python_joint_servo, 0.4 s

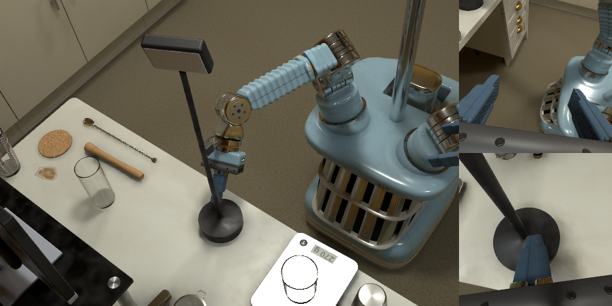R joints 121 -49 93 77 62 54 132, 683 -131 815, 68 21 -70, 29 -96 0, 0. L joints -27 -21 -29 94 21 94 98, 324 260 917, 17 -77 -62, -98 -17 -6, 94. Torso joints 226. Camera 1177 488 2011, -41 -45 -79, -62 78 -12
right.servo_j([2.107, -0.854, 1.626, 1.352, 1.087, 0.949, 2.310])
right.gripper.move(0.000)
left.servo_j([-0.464, -0.363, -0.500, 1.639, 0.364, 1.635, 1.712])
left.gripper.move(0.094)
torso.move(0.226)

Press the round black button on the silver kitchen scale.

right.servo_j([2.053, -0.822, 1.643, 1.290, 1.063, 1.036, 2.284])
